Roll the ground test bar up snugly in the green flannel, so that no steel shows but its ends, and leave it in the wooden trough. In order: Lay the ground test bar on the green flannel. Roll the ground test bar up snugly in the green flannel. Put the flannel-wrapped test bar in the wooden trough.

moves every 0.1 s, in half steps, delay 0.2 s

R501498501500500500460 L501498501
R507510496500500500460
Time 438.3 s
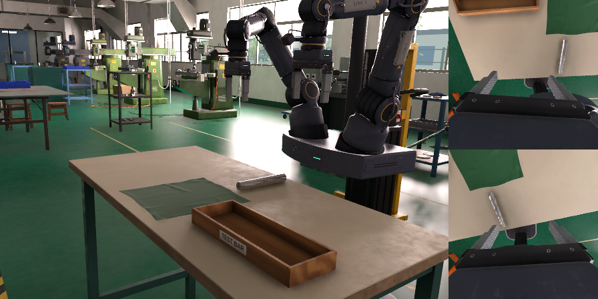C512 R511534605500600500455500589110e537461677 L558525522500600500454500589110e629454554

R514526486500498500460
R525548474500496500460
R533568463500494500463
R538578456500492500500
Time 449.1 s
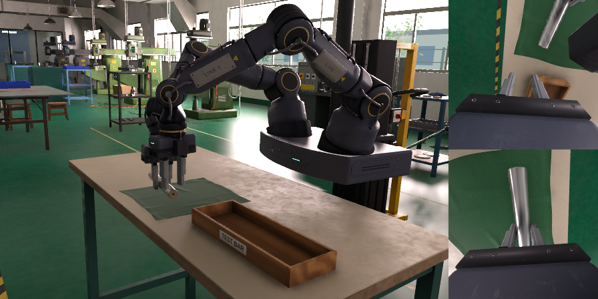C512 R456595534500600500412500452028e475499602 L469580494500600500576500564036e538483492

R497516503500494500500 L487514507500508500500
R496510501
R499506501e496518498
R501502501 L503498500
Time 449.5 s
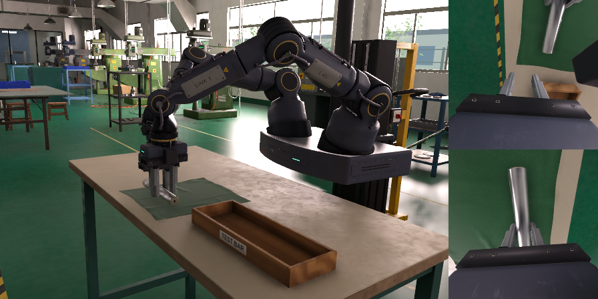C512 R454600535500600500417500444028e474503601 L464585496500600500582500557036e534489494

R501506501500500500516
R500502500
hold
L501500501
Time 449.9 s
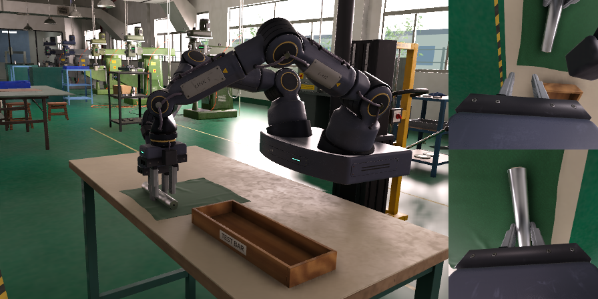C512 R454603535500600500417500444028e474506601 L464585496500600500582500557036e534489494

hold
hold
hold
hold
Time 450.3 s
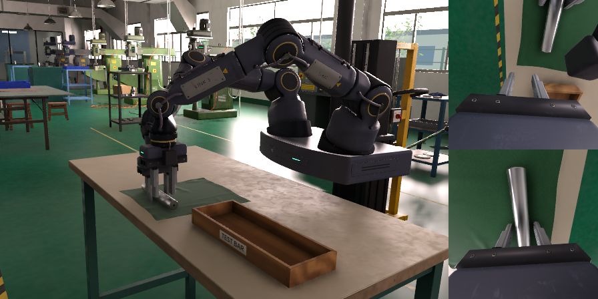C512 R453602535500600500417500444044e474506600 L464585496500600500582500557036e533489494

hold
hold
R503500500 L503496500
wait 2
R504500502
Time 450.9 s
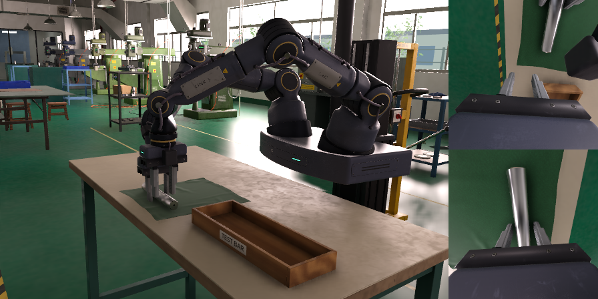C512 R453603535500600500417500444044e474506600 L464585496500600500582500557036e534489494

hold
R501498501 L503498503
R500482503 L497502508
R496462507 L488508514
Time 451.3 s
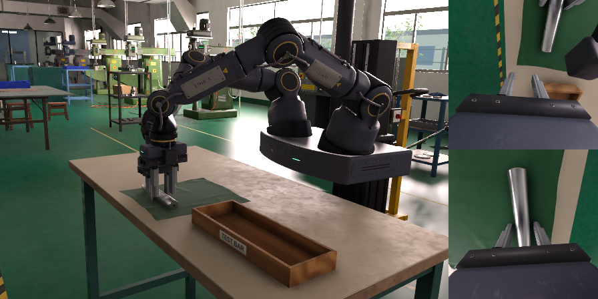C512 R454603535500600500417500444044e474506600 L464585496500600500582500557036e534489494

R484446512 L482514522
R471444516 L478518526
R450460520 L472526532
R431484521500500500492 L468530533
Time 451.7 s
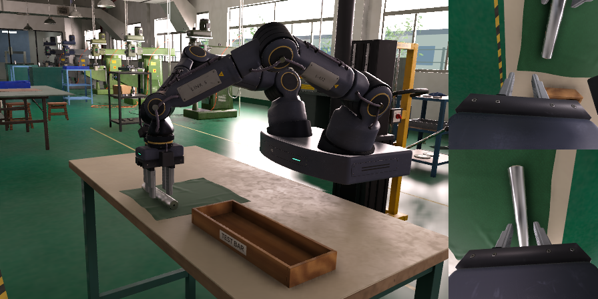C512 R451594536500600500417500444044e474502603 L461588499500600500582500557036e531491496

R423500520 L472532532
R427506519 L477532528
R446524515 L482530522
R464542509 L488528514
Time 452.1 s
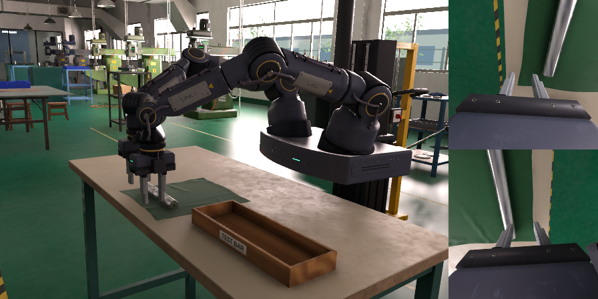C512 R439591540500600500417500444044e473503604 L455593505501600500582500557036e526499502

R483546505 L493524507
R496538501 L498520504
R501526501 L503516503
R503516500 L503512500
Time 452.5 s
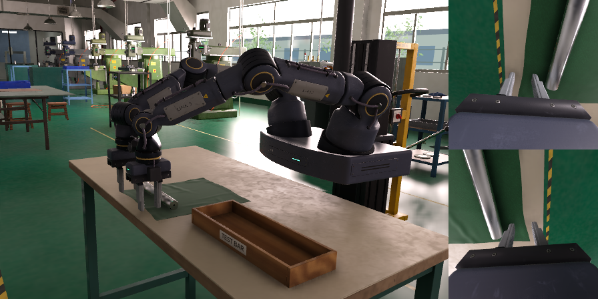C512 R430600542501600500417501444036e473512602 L452600508500600500582500557036e523506505

R503506500 L501506499
R503504500
hold
hold
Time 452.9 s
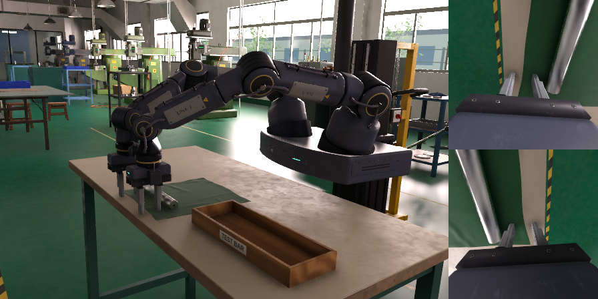C512 R430603542500600500417500444036e473514601 L452602509500600500582500557037e522508505

R507504502500500500489 L506504503500500500488
R511504506500500500477 L511504506500500500476
R514504509e495504515 L514504509
R515504510499500501464e494502520 L517504509500500500464
R514504509e497496514 L513504507
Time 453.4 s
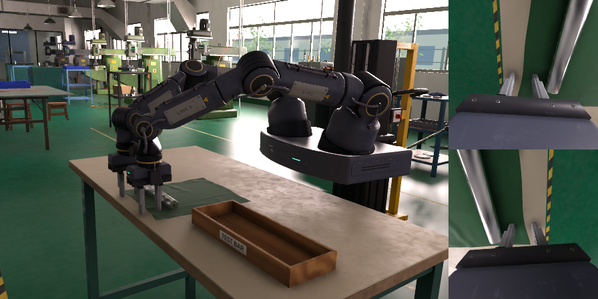C512 R430603543500600500417500444036e472513601 L453602509500600500582500557036e522507505

R511504506 L511504506
R508504503 L510504505
R507504504 L508504503
R507504504 L507504502
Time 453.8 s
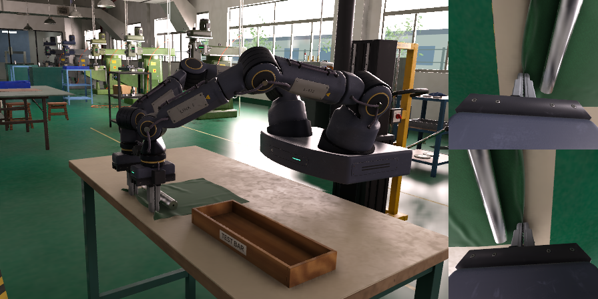C512 R433603544500600500417500443002e472512605 L455602511500600500582500557002e523505505

hold
hold
hold
hold
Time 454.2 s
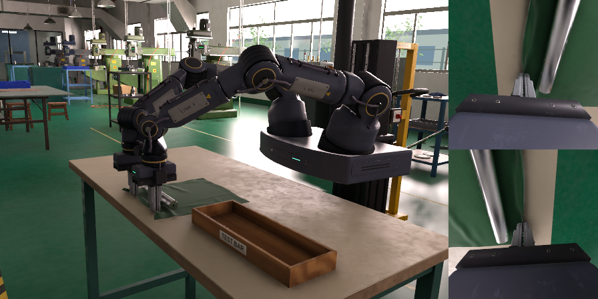C512 R433603544500600499417499444002e472511605 L455602511500600500582500557002e523504505

R506492503 L508492503
R508478506 L510478505
R511464506 L508464506
R514458509 L514460509
R521466513 L521466513
R528476518 L528474518
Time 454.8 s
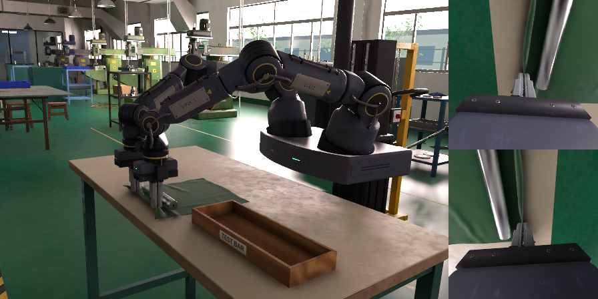C512 R434599545500600500417499444002e472508607 L456599512500600500582500557002e524500504

R535484522 L535484522
R539488527 L540488525
R543494531 L544494530
R544500530e502484531 L544500530e511476498
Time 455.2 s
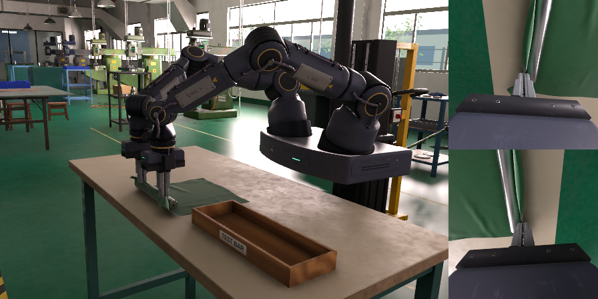C512 R438594548500600500417499444002e472501612 L461593515500600500582500557002e527492504

R546504528 L544506530e510482499
R543508528 L543510528
R539516527 L540516525
R533522524 L535520522
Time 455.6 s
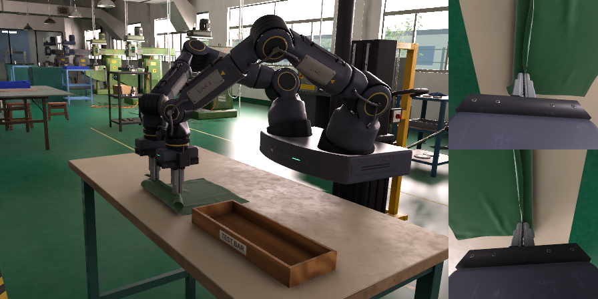C512 R448593555500600499417499444002e473496619 L471593521500600500582500557002e530486504

R526522516 L528522518
R522518512500500500514 L521520513500500500514
R513510507500500500511 L513510507500500500511
hold
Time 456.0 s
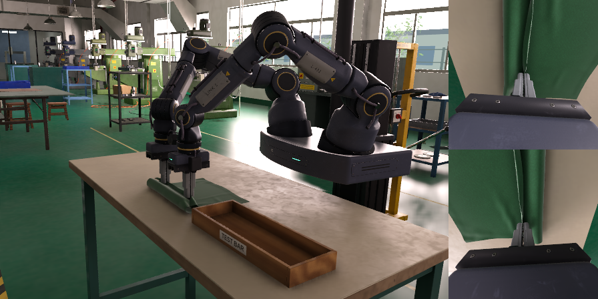C512 R455598560500600499417500444002e474494622 L478597526500600500582500557002e530484506

hold
L501500499
hold
R503496500 L501498499
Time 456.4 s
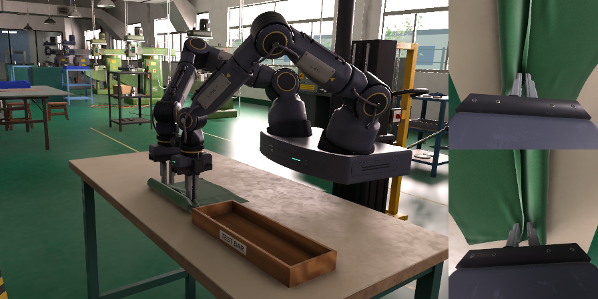C512 R457599561500600499417500444016e474494622 L479599527500600500582500557006e530484506

R503486500 L501486499
R501476499 L500474500
R499470499 L499470499
R496472496 L496472496
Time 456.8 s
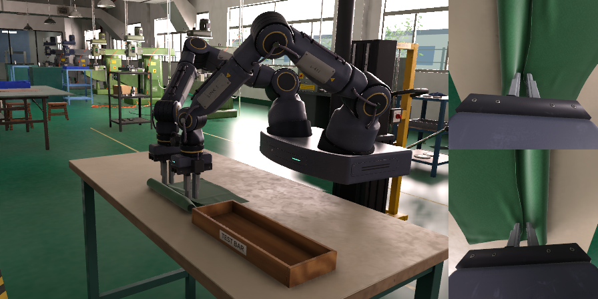C512 R457598561500600500417500444013e474494623 L479598527500600500582500557013e530484506

R478484482 L478484482
R458496470 L458496470
R450504465 L452504463
R454504466 L454504466
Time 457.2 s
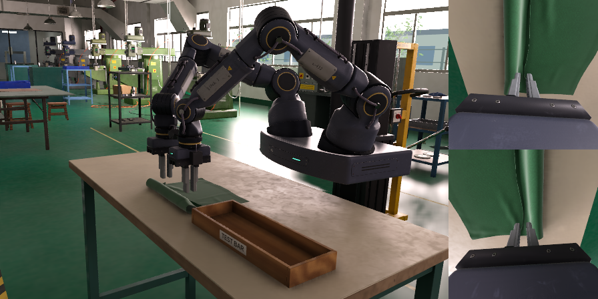C512 R454593559500600499417499444013e475492622 L477593526500600500582500557013e532482505

R474500478 L472502479
R493498493
hold
hold
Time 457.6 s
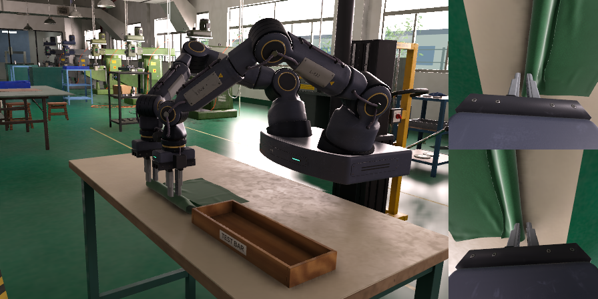C512 R445594553500600500417500444013e473497616 L467594519501600500582499557013e529489504

R499508499 L499508499
R499516499 L499516499
R514512509e496510507 L515512508
R535504522 L535502522
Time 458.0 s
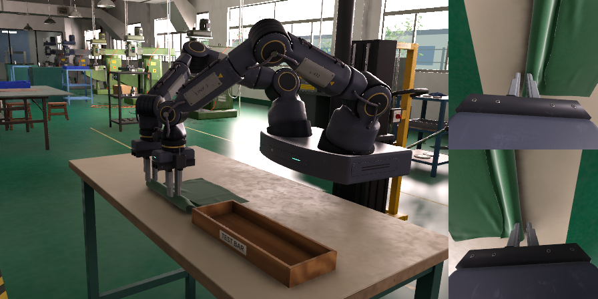C512 R445594553500600499417500444013e473498616 L467594519500600500582500557013e529489504

R553506536 L553502536
R561506541 L561504541
R565504543 L565506543
R562502543 L564506542
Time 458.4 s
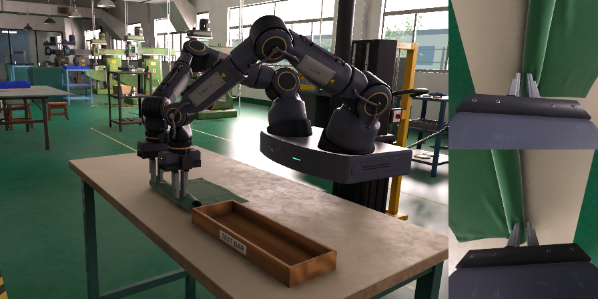C512 R450595556500600499417499444013e473496620 L473595523500600500582500557013e530486505

R557506540 L560506537
R547506533e505490520 L547506530
R525498518 L525498515
R499484499 L500486497
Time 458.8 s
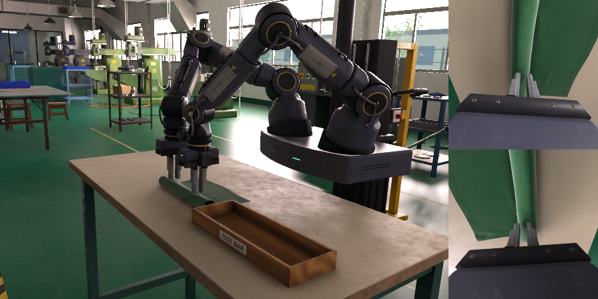C512 R463595565499600499417499444013e476488626 L485595531499600499582501557013e532478509

R463482472 L464484473
R436490453 L438492454
R442506456 L442508456
R467516474 L465516472
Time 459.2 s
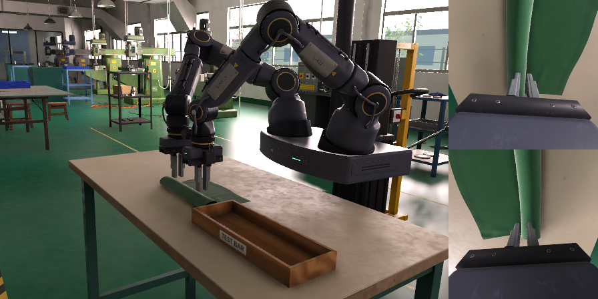C512 R462594565500600499417499444013e476488626 L485593531500600500582500557013e533478508

R503512500 L503512500
R532502522 L532502522
R551498537e508480526 L551498537
R564502544e509478530 L562500543
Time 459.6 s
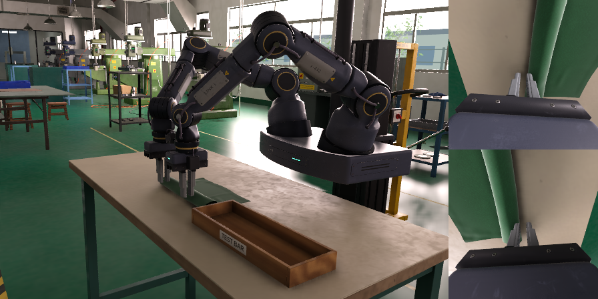C512 R454596558500600500417500444013e474493621 L476596525501600500582499557013e531484506

R569504547 L568502546
R567506544 L569506545500500500500
R558504539 L560506537e508482520
R548502534501500499500 L547502530
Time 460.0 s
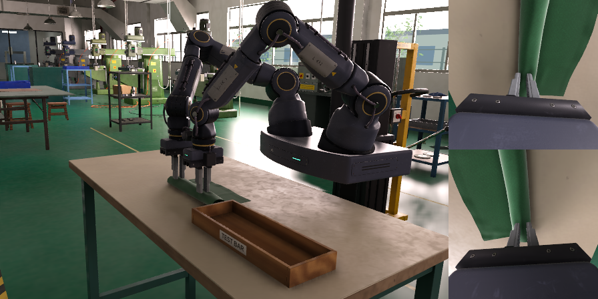C512 R467595567500600500417499444013e477487627 L489595534500600500582500557013e533476510

R528498518 L528498515
R504490502 L504492499
R478488482 L478490482
R460492472 L460492469
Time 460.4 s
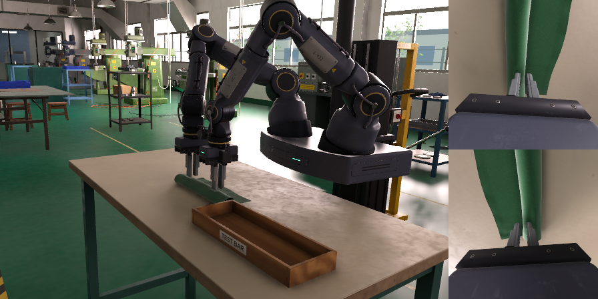C512 R475595574499600499417499444013e479482630 L498595540499600500582501557013e535472514

R454498466 L454496466
R459498468 L457498469
R477498481 L475498482
hold
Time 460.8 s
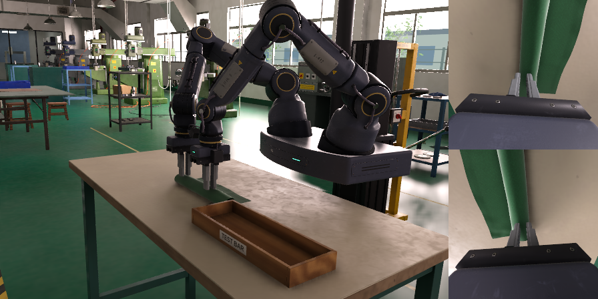C512 R468594569500600500417500444013e478485628 L490593535500600500582500557013e535475510

hold
hold
R504508502 L504508502
R510514505 L510516505
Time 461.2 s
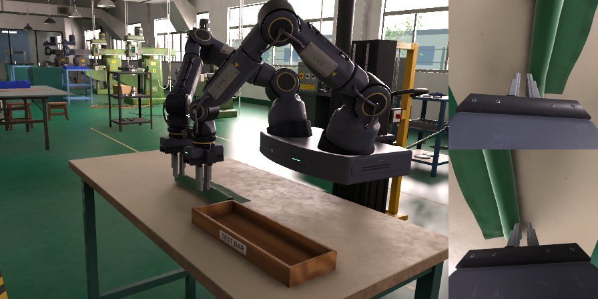C512 R465594566500600500417500444013e477486627 L487593533500600500582500557013e534477508

R522512515 L522512515
R536504524e502494517 L537504525
R550498535 L551500534
R561500541 L560500540
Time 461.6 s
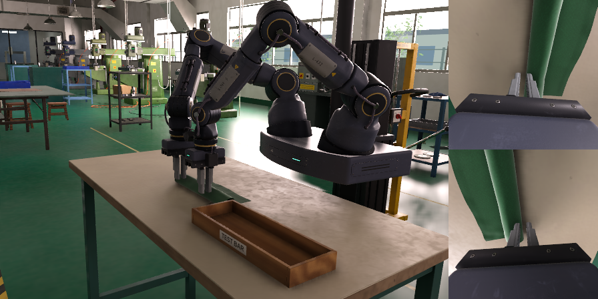C512 R466596567500600500417500444013e477487627 L488596533500600500582500557013e533477509

R564504544 L564504542
R561504541 L562506540
R557504537 L558506536
R546504531 L547502530
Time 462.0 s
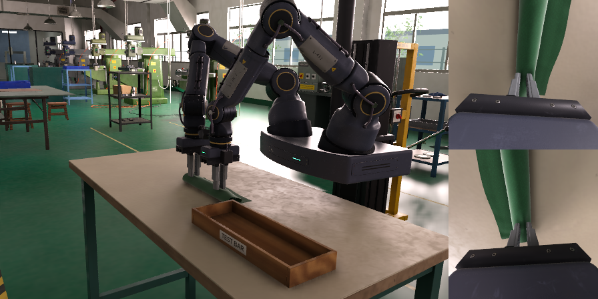C512 R478595575500600500417500444013e480481631 L500595542500600500582501557013e535471515

R525496518 L526498514
R500490500 L502490496
R463488472 L463488472
R436490453e482528490 L435492454
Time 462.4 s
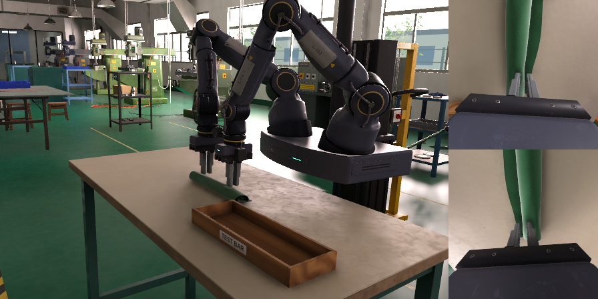C512 R487595581500600499417499444013e482477633 L509595548499600499582501557013e537467522

R442504456 L439506456
R465516475 L464516473
R503514500 L504512502
R533504521 L533504521
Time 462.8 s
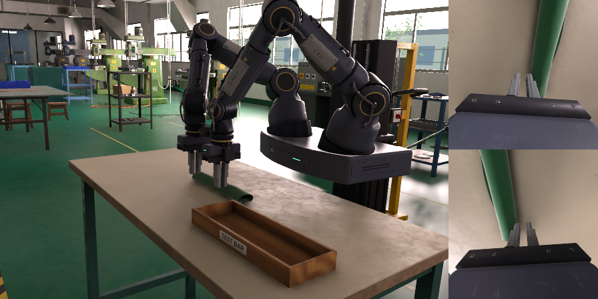C512 R476594574500600500417500444013e480482631 L498594540500600500582500557013e536471514

R553498536 L553498536
R562498543 L562498543
R565500546 L568500546
R567500544e512484513 L568500543
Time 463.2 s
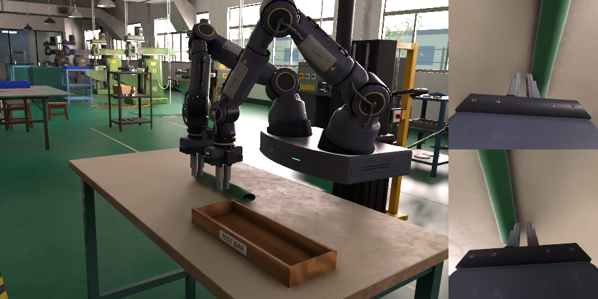C512 R479596576500600500417500444013e480480631 L501596542500600500582500557013e535470517

R560504540 L560504537
R549504531 L547504530
R526496516 L526496516
R506486503500500500540 L506486503500500500540
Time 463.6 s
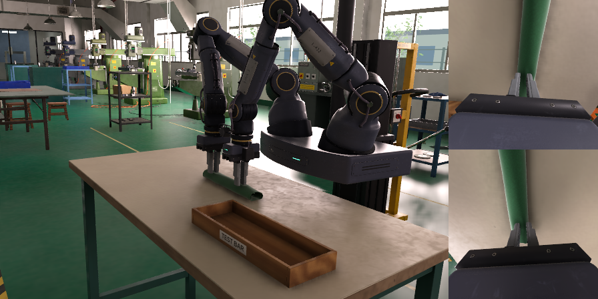C512 R494595586500600500417500444013e484475634 L516595553500600500582501557013e538465528

R492482491500500500540 L492482491500500500540
R485484487500500500540 L485486487500500500540
R482490484500500500540 L482492484500500500540
R483494488500500500540 L483494488500500500527
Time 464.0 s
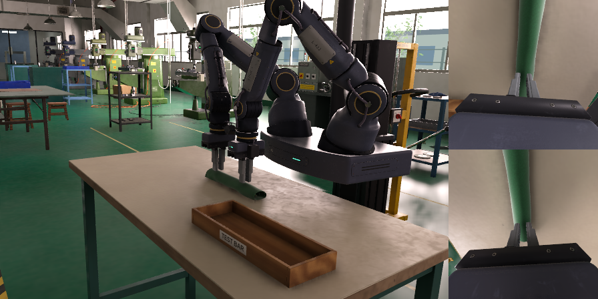C512 R496593588500600500417500444013e486473635 L518593554500600500582500557018e540463529

R490496493500500500529 L490496493
hold
hold
hold
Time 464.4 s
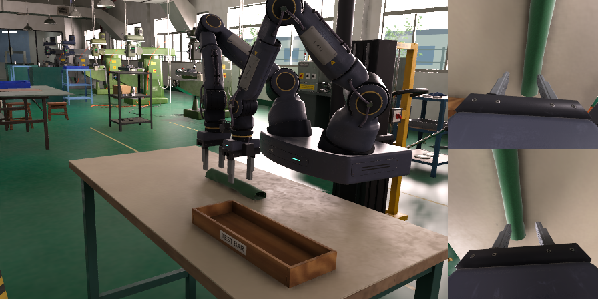C512 R492592585500600500417500444053e485473635 L515592552500600500582500557060e539464525

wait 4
R501500499 L501500499
hold
hold
L503500500
hold
R506500500 L504500502
R517508509 L517508509
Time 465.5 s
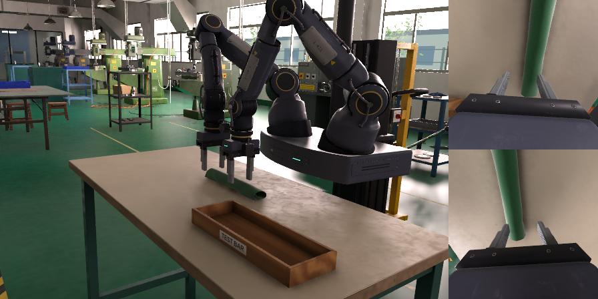C512 R492592585500600500417500444060e485473635 L515592552500600500582500557060e539464525

R531518518 L531520518500502500500
R528534518 L526534516
R515544508500500500460 L514544509500502500460
R508540503500502500460 L507540502500500500460
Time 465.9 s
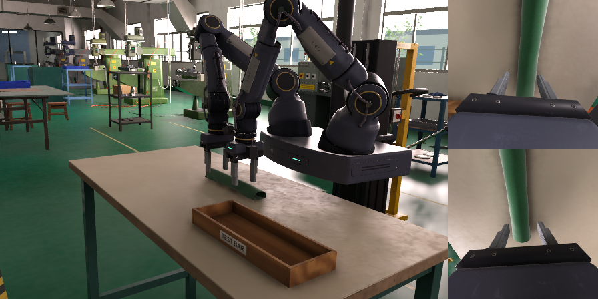C512 R496595587500600499417500444060e485474634 L518595554500600500583500556060e539464528

R503526500500502500460 L503526500500500500460
R503512500 L503512500
hold
R503500500501500501460 L503498500501500501460
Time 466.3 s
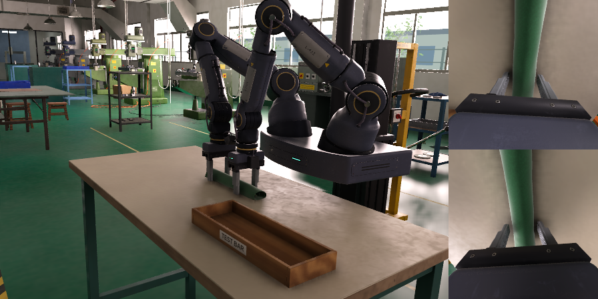C512 R497602588501600500417500444052e481480631 L519602555500600499583500556053e534469534

R501500501501500501490 L501498499501500501490
R501498499500500500490 L501500499500500500490
R501498499500500500490 L501500499500500500490
hold
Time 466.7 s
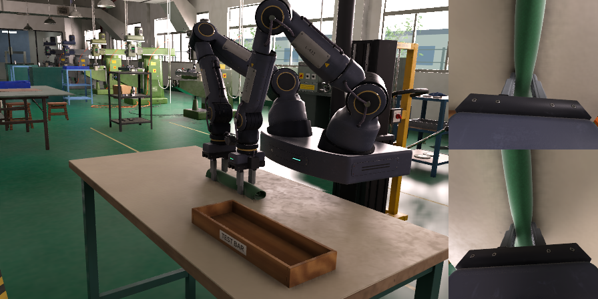C512 R497602588500600500417500444031e480480630 L519603555500600500583500556031e534469535

hold
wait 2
R503476494 L502476493
R503452486 L503452486
R505426473e532450514 L507428472
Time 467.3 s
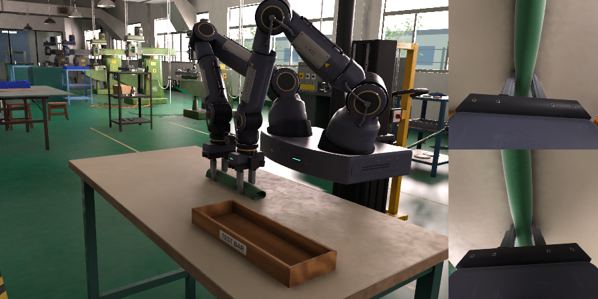C512 R497602588500600500417500445031e480480630 L519602555500600500583500556031e534470535

R508414459 L510416458
R510426438 L512426437
R512450417 L514450416
R511476404 L514476404
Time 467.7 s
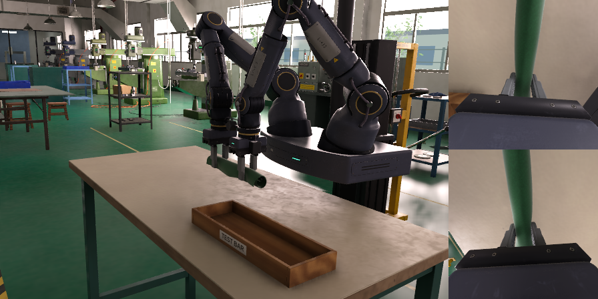C512 R498589583500600500417500445031e486471632 L520589549500600500583500556031e543460523

R513490400499498501500 L514490399499498499500
R516496397e483534420 L516496397
R514496401e487536425 L516496400
R513498400500498500500e495534419 L516496400499498501500
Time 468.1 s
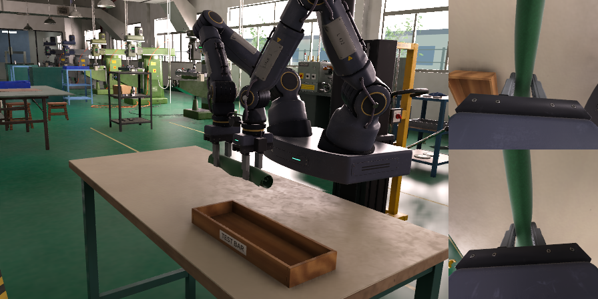C512 R500583560500600500417500444031e486471619 L522583527500600500583500556031e554456507

R513498400e503532418 L516496400
R513498397 L516496397
R513496400499498501500 L514496399
R513496400 L513496400500498500500
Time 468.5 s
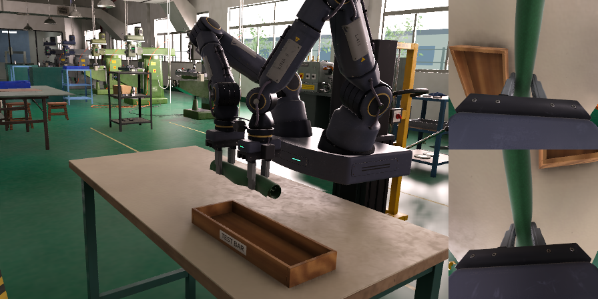C512 R503583539501600500417501444031e484479602 L525583506500600500582500557031e563457495

R512498401 L514496401
R512498401 L514496401
R512498398e525548424 L514496399497498500500
R512500401499498501500 L512498401
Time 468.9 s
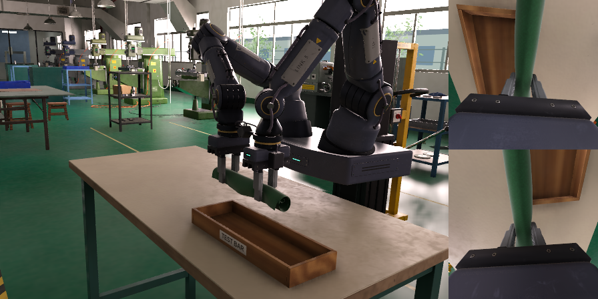C512 R506583517500600500418500443031e488485586 L528583484500600501582500557031e572459485

R510504406 L513502406
R510512417 L511510418
R508516432 L509514431
R503516451 L506514451
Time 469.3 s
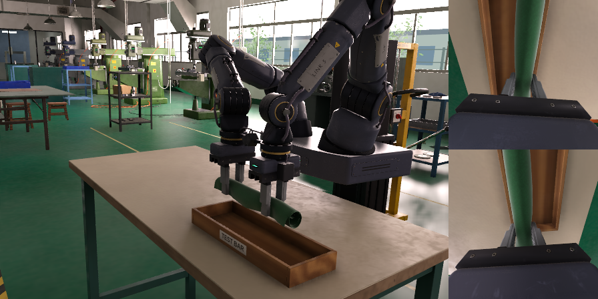C512 R508584496500600500418500443031e495495569 L531584463500600500582500558031e578463477

R501512469 L504510469
R500506486 L500504486
hold
hold
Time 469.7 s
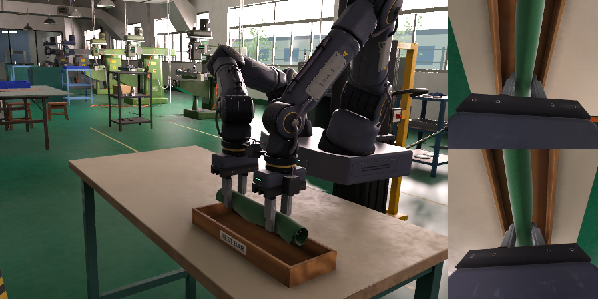C512 R509588485500600500418500443031e502502560 L532588453500600500582500558031e579468472

R500496503
hold
R500498503 L501498501
R503508503 L503508503
R503522503500498500500 L504520504500498500500
